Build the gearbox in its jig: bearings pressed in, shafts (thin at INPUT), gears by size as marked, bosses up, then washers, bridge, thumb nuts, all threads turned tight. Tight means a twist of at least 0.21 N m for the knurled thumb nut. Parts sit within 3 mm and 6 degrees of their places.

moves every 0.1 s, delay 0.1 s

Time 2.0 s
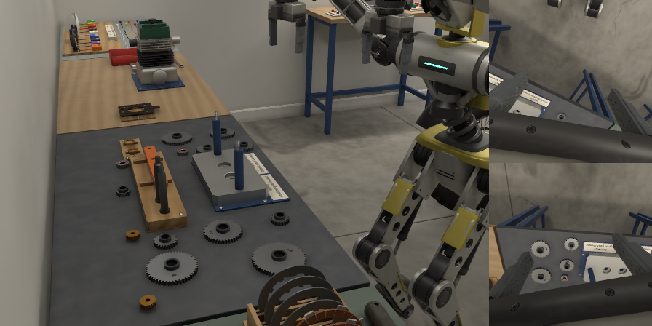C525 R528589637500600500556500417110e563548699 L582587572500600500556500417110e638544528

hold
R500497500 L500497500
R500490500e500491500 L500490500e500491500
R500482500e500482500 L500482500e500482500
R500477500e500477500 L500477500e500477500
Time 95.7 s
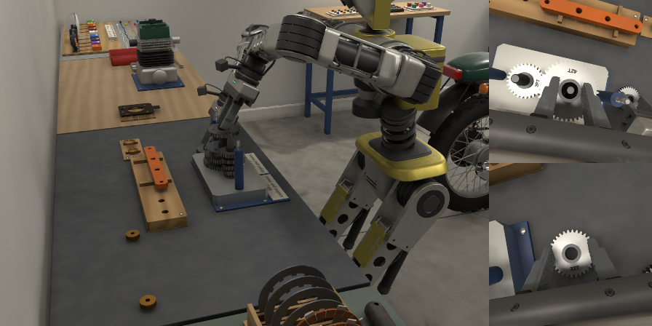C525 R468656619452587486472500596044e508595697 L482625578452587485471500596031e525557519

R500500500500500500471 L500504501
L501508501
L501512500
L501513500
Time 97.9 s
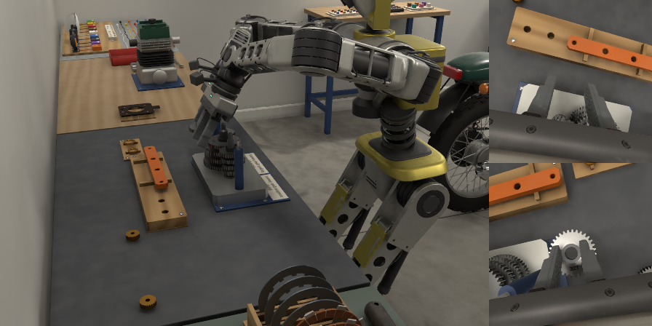C525 R463632607452587486472500596026e498585684 L468627549453587484468500595041e534561498

R498472455 L493510448500497500500
R505474455e484485455 L493510448
R514475456e488483457 L493510448500498500500
R522478458e492483458 L493510448499498500500
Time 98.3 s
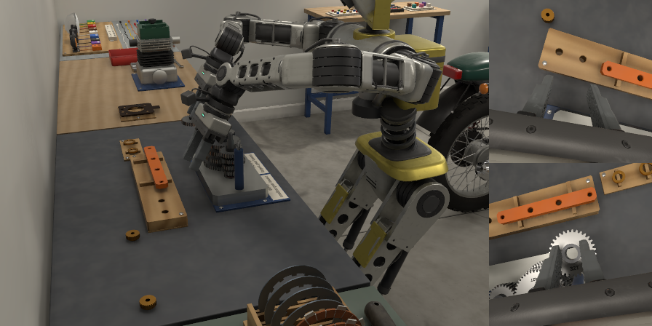C525 R463621589452587486472500596026e491579666 L465631527453587483466500594048e542566487

R529483460500499500500e494487459 L492510448499498500500e515508485
R533489462 L492510448500498500500e513507487
R536496465 L492509448500498500500e513508488
R537502468 L493510448500498500500e511510490
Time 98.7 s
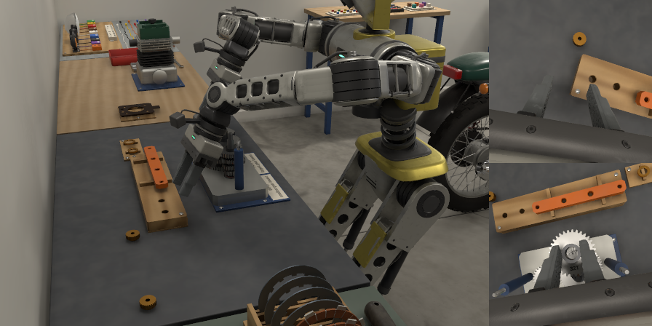C525 R475614571452587486472500596026e489574648 L461636505454587481463500593048e548569481

R531504475 L493510449500498501500
R522505483 L492510449500498501500
R511504492 L492510449500498500500
R504501497 L492510448500497500500
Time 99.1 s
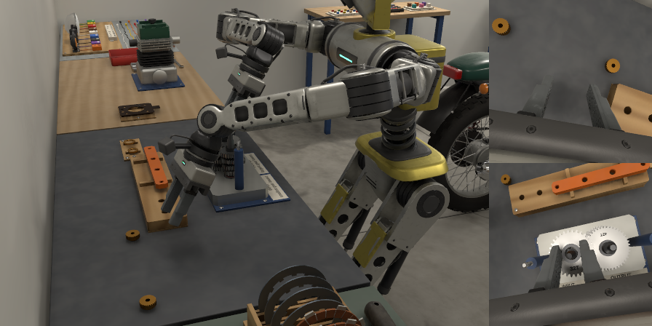C525 R487616562452587486472500596026e490574638 L457640483454587480460500592048e551575478

L492510448
R500499500 L492509449499498500500
L492509450
L492509453500499500500
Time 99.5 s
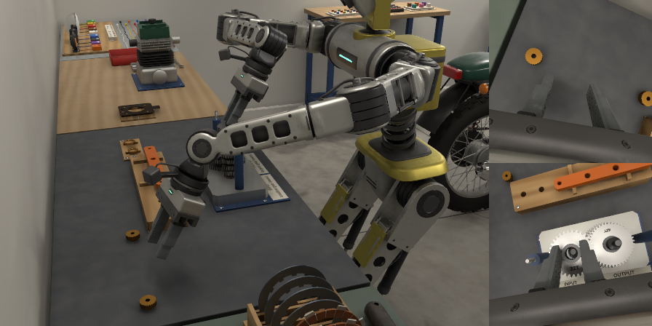C525 R487616561452587486472500596026e490574637 L454644461455587479457500590048e548581480

L494508461
L496505471
L497502485499499501500
L499501495
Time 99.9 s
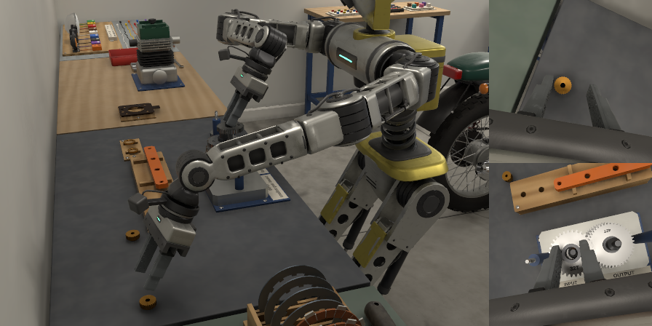C525 R487616562452587486472500596026e490574637 L451647446455587479457500590048e542587484

hold
hold
R500506500
R500512500 L500499500
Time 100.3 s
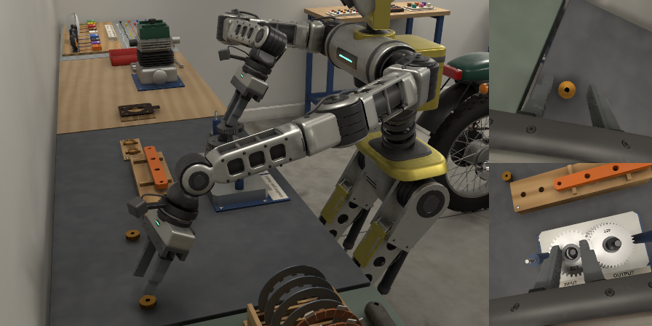C525 R487617561452587486472500596026e490575637 L451648445455587478456500590048e542587484

R500514500
R500512500
R500510500
R501508500
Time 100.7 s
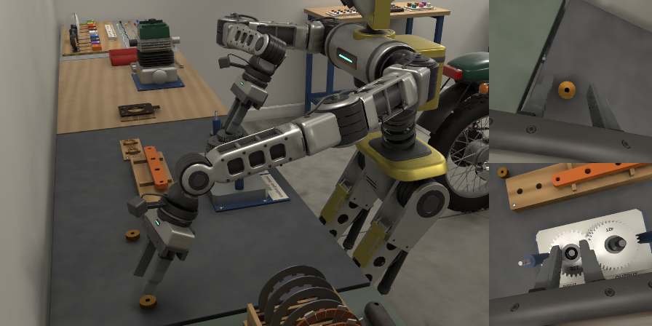C525 R487622561452587486472500596026e489578637 L451647445455587478456500590048e542587484

R500506500
R500505500
R500505500
R501505500
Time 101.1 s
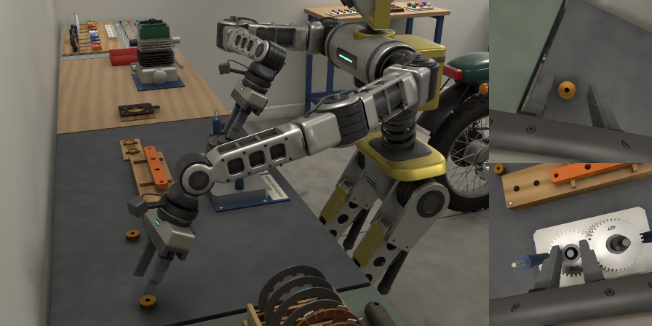C525 R487625561452587486472500596026e489579637 L451647445455587478456500590048e542587484

R501505500
R500505500
R500504500
R500503500500500500510
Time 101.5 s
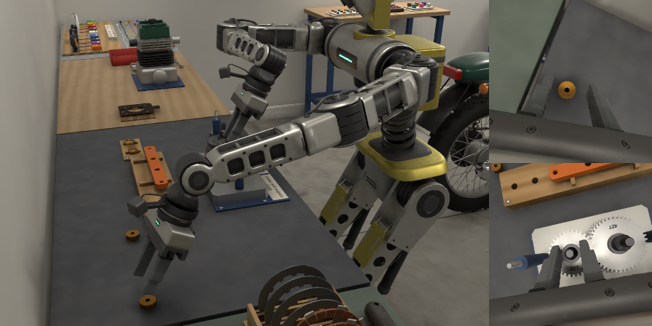C525 R487628561452587486471500596026e489580637 L451647445455587478456500590048e542587484

hold
R500500500
hold
hold
hold
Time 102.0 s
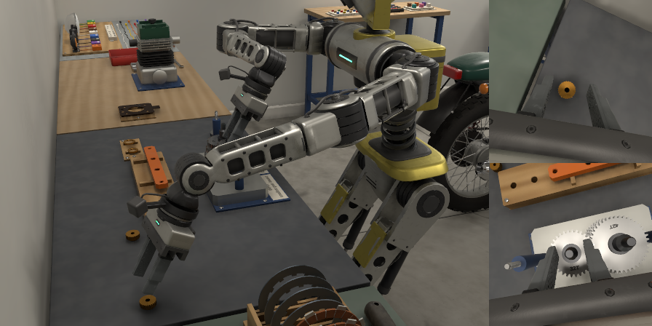C525 R487628561452587486471500596036e489581637 L451647445455587478456500590048e542587484

R503488502
R506477506500499500500
R510474515500497501500
R512479526500496500500
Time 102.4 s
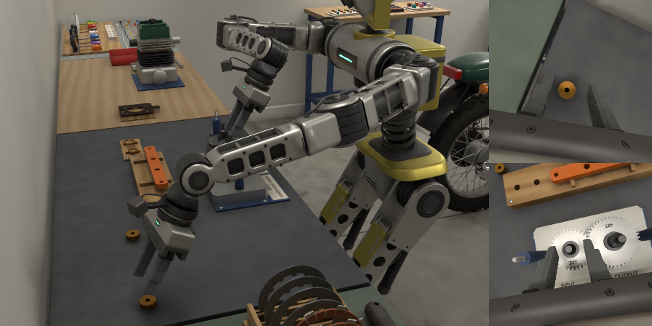C525 R490621564452586485470500595036e489577640 L451648445455587478456500590048e542587484

R508486538500494500500
R501493547500491500500
R493501550500490500500
R488507549500491500516
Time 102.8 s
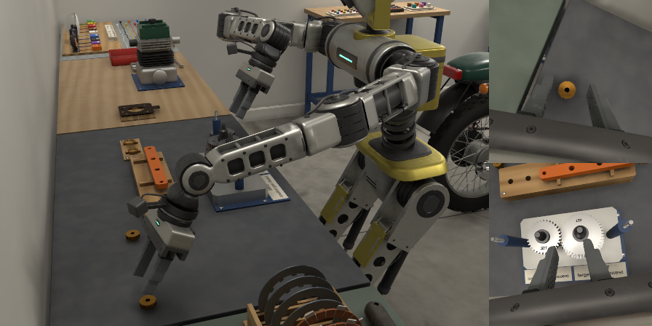C525 R491617583454586479459500591036e490577661 L451647445455587478456500590048e542587484

R483510546500491500500e519511567
R479511544501490500500e525511563
R478513543501490500500e531510561
R479515543500491500500
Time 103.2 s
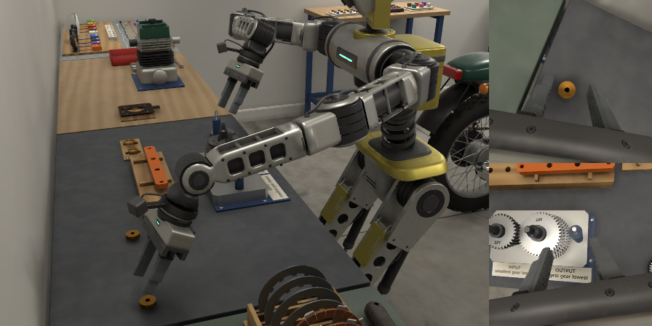C525 R483622602458586473446500584052e501582688 L451647445455586478456500590048e542587484

R483518544500491500500
R487520545500490500500
R492522546501490500500
R495522546501490500500
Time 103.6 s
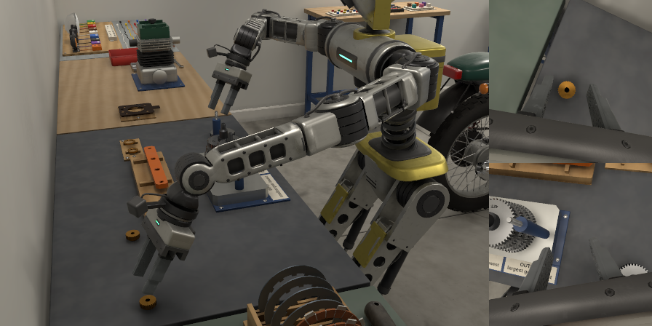C525 R477630621462586467435500576052e520586708 L451647445455587478456500590048e542587484

R499522546500491500500
R501522546500491500500
R503522545501491500500
R503521542501492500500
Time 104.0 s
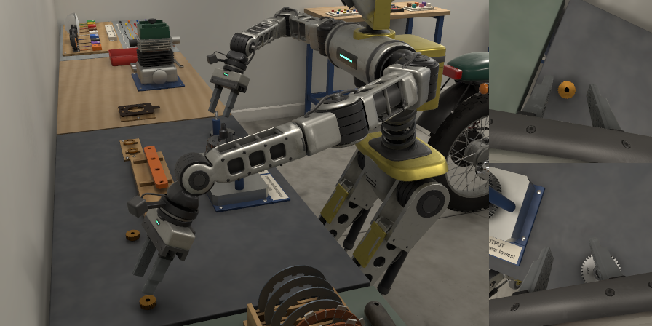C525 R478640640467587462425501567052e540585718 L451647445455587478456500590048e542587484

R503517535500495500500
R503513525
R502506513
R500502504
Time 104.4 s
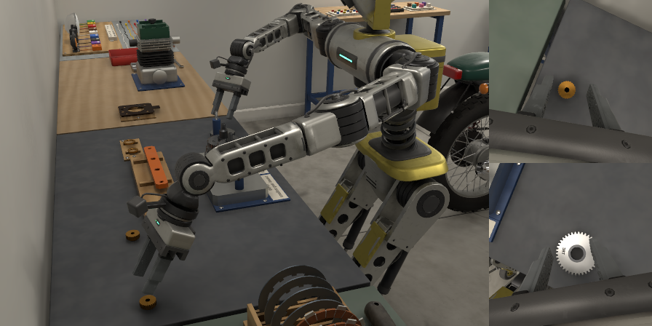C525 R479645651469586461422501563052e549583720 L451647445455587478456500590048e542587484

hold
R500500500
R500502500
R500511500
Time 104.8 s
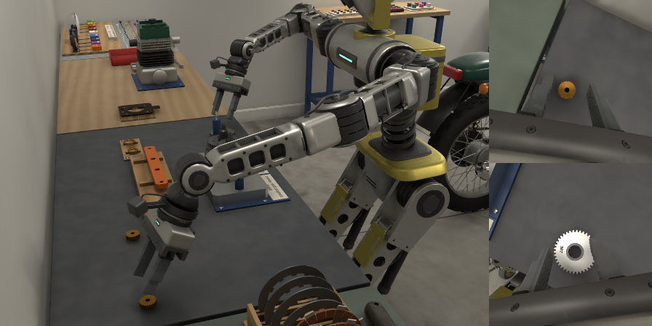C525 R479645651469586461422500563052e549583720 L451647445455587478456500590048e542587484

R499521500
R499524500
R499522500
R499514500
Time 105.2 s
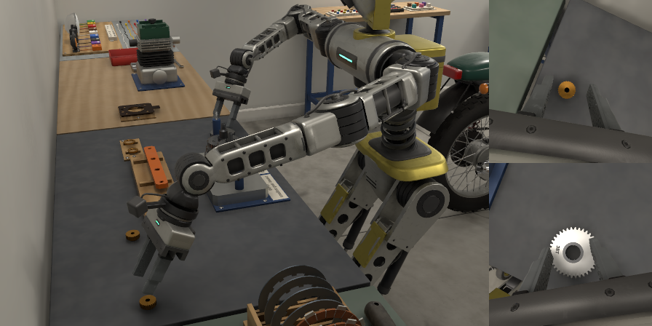C525 R479654651469587461423501563052e546584720 L451647445455587478456500590048e542587484

R500508500
hold
hold
hold
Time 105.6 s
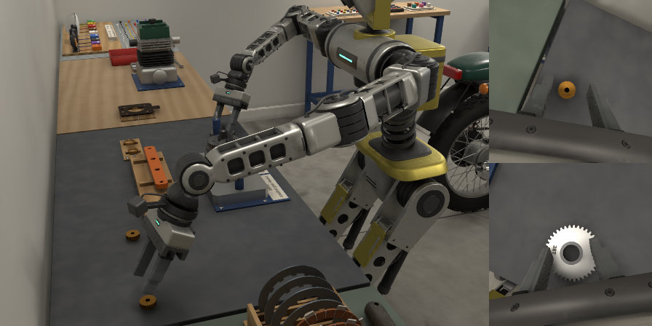C525 R479657651469587461422501563052e545584720 L451647445455587478456500590048e542587484

R500500500500500500460
R500500500500500500460
R500500500500500500460
R500500500500500500490
R500500500500500500490
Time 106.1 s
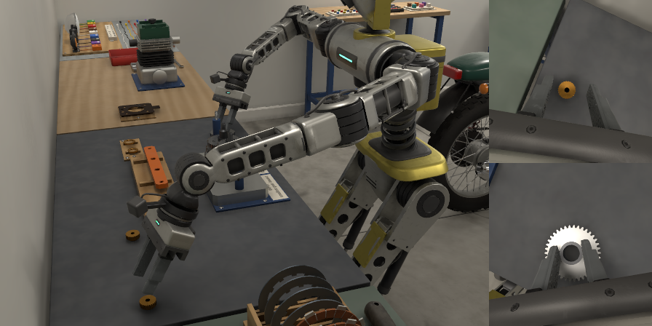C525 R479657651469586461422501563030e545584720 L451647445455587478456500590048e542587484

R500500500500500500490
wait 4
R500488498
R499476494
R497465484500503501500
R497460475500506501500
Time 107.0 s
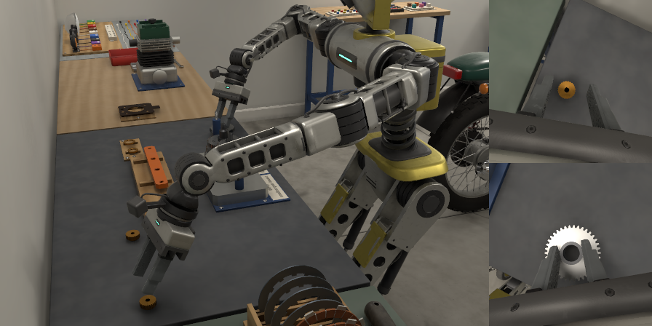C525 R478648648468587462424500565030e545584720 L451647446455587478456500590048e542587484

R496460468500508500500
R496462465500510500500
R497463464500511500500
R498463464499511500500e460497481 Le500500499
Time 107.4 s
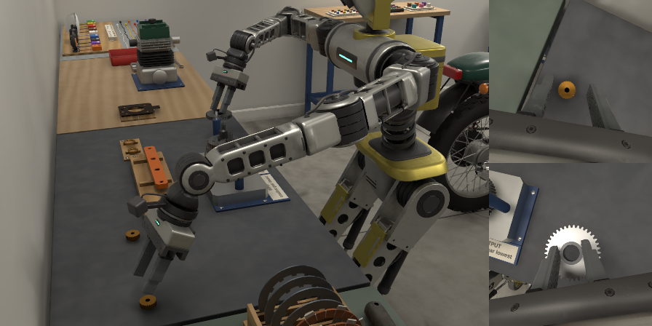C525 R477632634463587467433500574030e533586715 L451647445455587478456500590048e542587484

R500465463499511500500
R503466462500511501500
R508470460500511500500
R512473458499510500500
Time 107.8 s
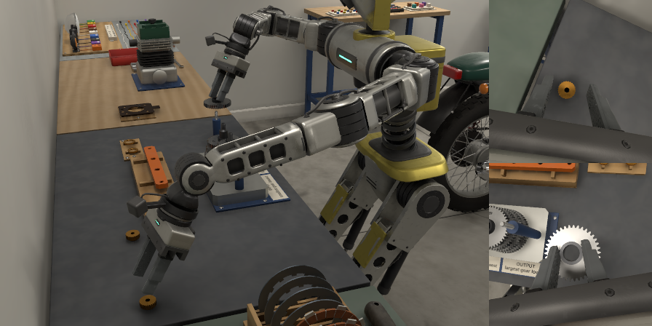C525 R478618618458587473446500584030e514582703 L451647445455587478456500590048e542587484

R516478457499510500500
R518483456499511500500
R516490454500511500500e466483440
R511497452500511500500e472485438
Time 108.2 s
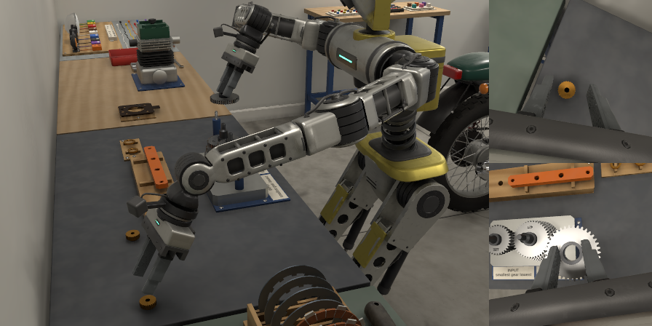C525 R484611599454587480460500591030e497575681 L451647445455587478456500590048e542587484

R504505453499510500500e480492440
R498511456499508500500e486500449
R494512466500505500500e492502461
R493511476
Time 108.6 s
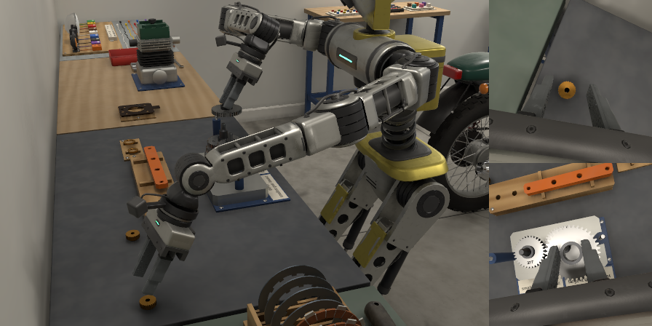C525 R484615581452587486471500596030e490573658 L451648445455587478456500590048e542587484

R495506488
R498501497499500500500
R500499500
hold
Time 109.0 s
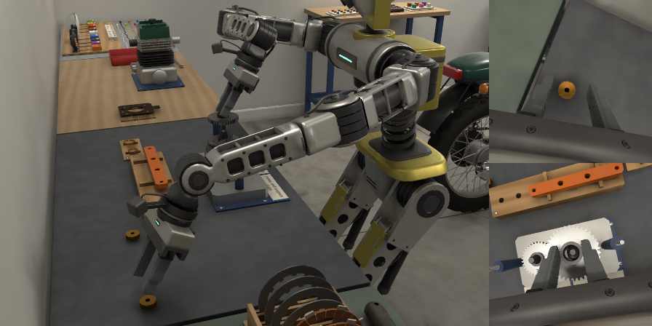C525 R482616578452587485472500596030e490574656 L451647445455587478456500590048e542587484

R500500500
R500506500
R501512500
R501514500
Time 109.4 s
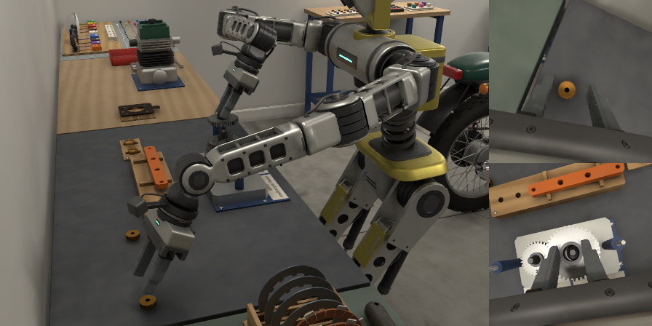C525 R482619578452587485471500596030e489576656 L451647445455587478456500590048e542587484

R501511500
R500509501
R500508500
R500507500
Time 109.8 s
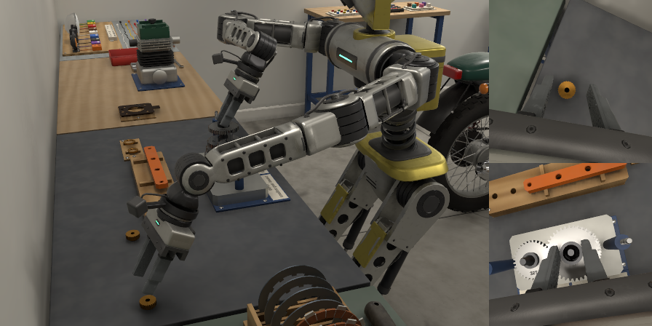C525 R482624578452587485471501596030e489578656 L451647445455587478456500590048e542587484

R500505500
R500504500
R501504500
R501505500
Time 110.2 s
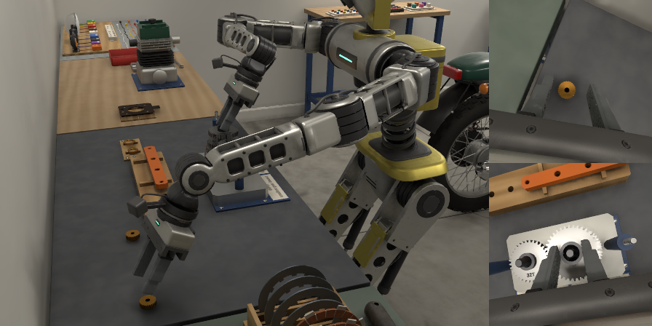C525 R482626578452587485471500596030e489580656 L451647445455587478456500590048e542587484

R500505500
R500504500
R500502500500500500511
hold
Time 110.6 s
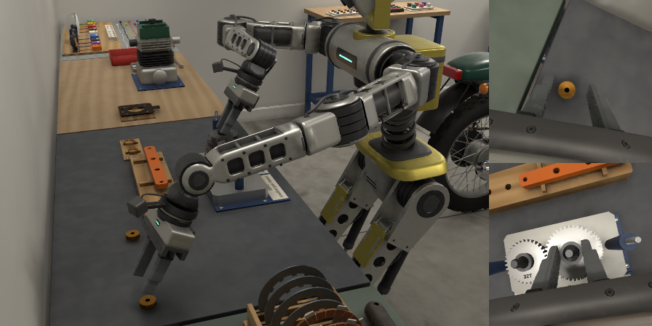C525 R482628578452587485471501596041e489581656 L451647445455587478456500590048e542587484

hold
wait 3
R496490500
R488482499
R474482500
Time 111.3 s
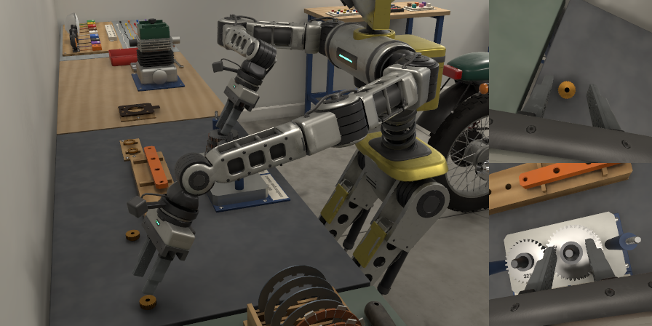C525 R481625578452587485471501596041e489579656 L451648445455587478456500590048e542587484

R463490504
R456499512
R455508520500501501506
R456514525e505506525
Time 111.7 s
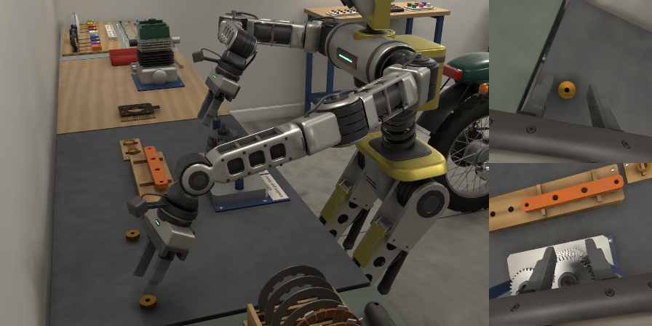C525 R465623582452587486472500596041e490580663 L451648445455587478456500590048e542587484

R458517526
R459518527
R459519527
R459520527
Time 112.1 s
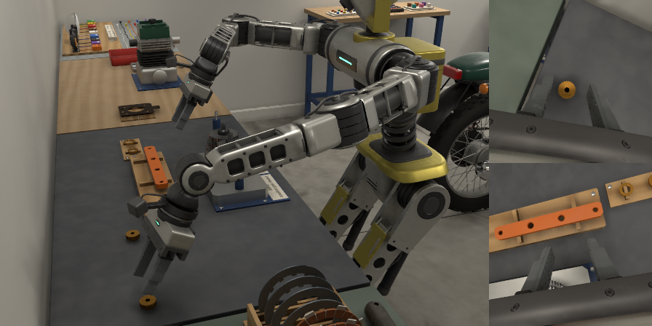C525 R448630593452587486472500596047e492584671 L451647445455587478456500590048e542588484

R459519527
R460519527
R460519527
R460518526
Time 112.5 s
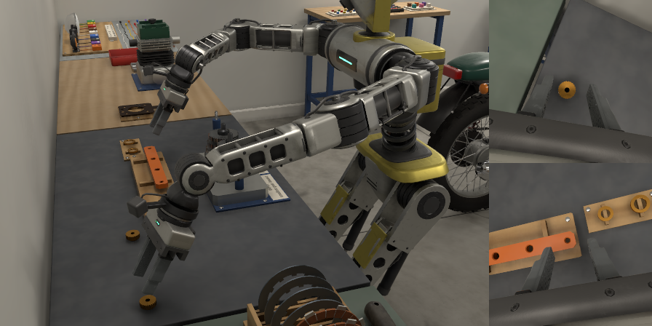C525 R430638605452587486472500596047e494588675 L451647445455587478456500590048e542588484

R462517524e499505496
R470514520
R479510514
R489506507
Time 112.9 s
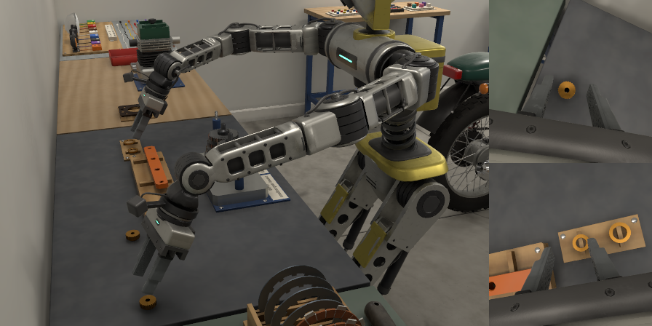C525 R416645615452587486472500596047e493591673 L451647445455586478456500590048e542587484

R496501502
hold
hold
R500511500
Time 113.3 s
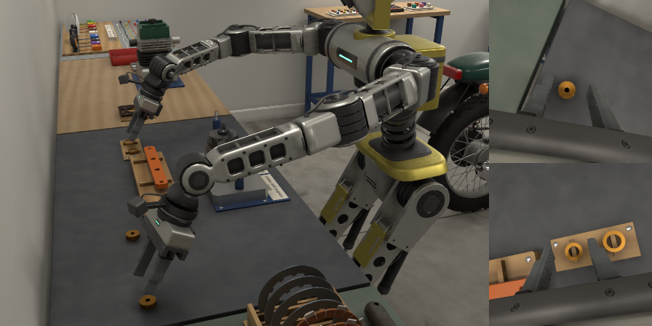C525 R414646616452586486472500596047e493591673 L451647445455587478456500590048e542587484

R499522500
R499526499
R499521499
R500514499
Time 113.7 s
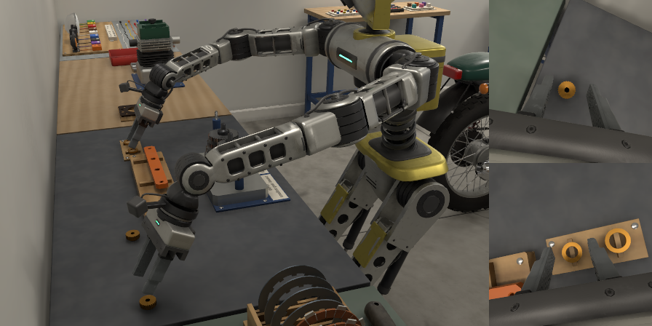C525 R414654615452586486472500596047e493595671 L451647445455587478456500590048e542587484

R500508500
hold
hold
R500500500500500500478
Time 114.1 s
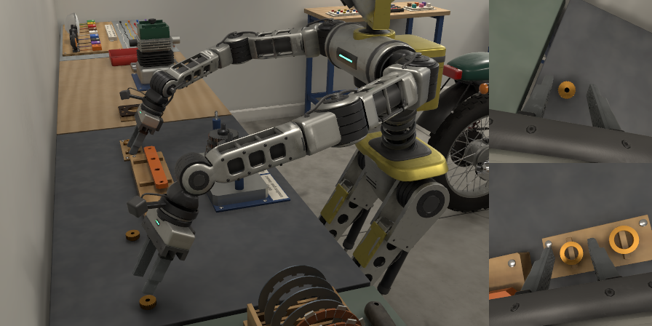C525 R414657615452586486472500596047e493596671 L451647445455587478456500590048e542587484

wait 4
R500500500500500500496
hold
hold
R503488498
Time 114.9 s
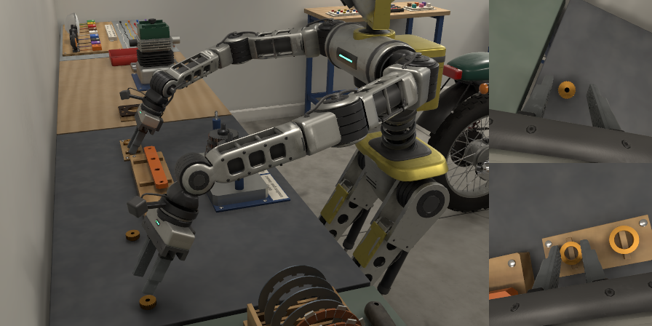C525 R414657615452586486472500596028e493596671 L451647445455587478456500590048e542587484

R507476495
R517468487
R528469478
R535472472
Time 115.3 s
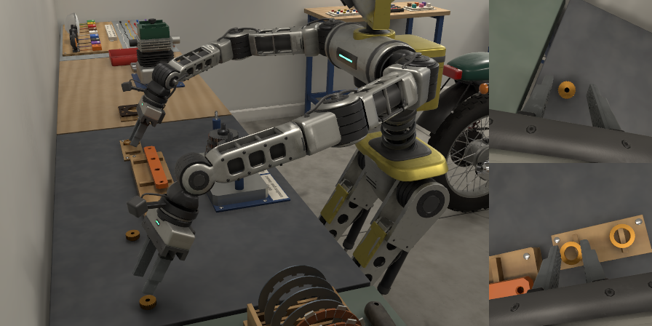C525 R419647611451586486472500596028e493591673 L451647445455587478456500590048e542587484

R537476470
R539479468
R539480468e496487489 Le500499500
R540481468
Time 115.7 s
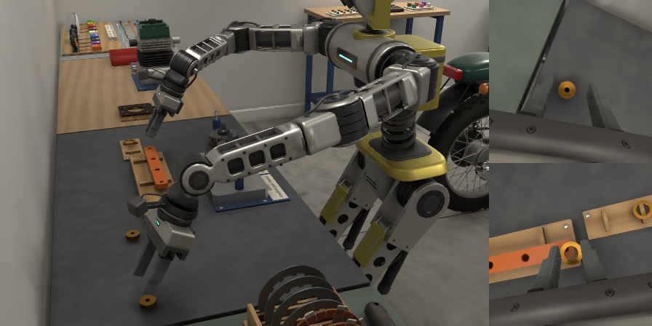C525 R435637598451586486472500596028e492586671 L451648445455587478456500590048e542587484

R540481468
R540481468
R539482468
R539482467
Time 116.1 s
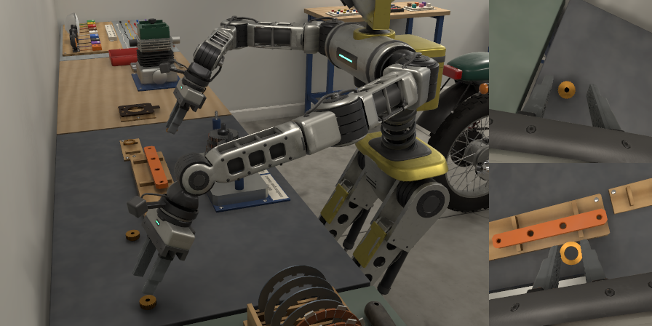C525 R452629585451586486472500596028e490582662 L451647445455587478456500590048e542587484

R540481467
R541482468
R541484470e500485466
R543489472500499499500
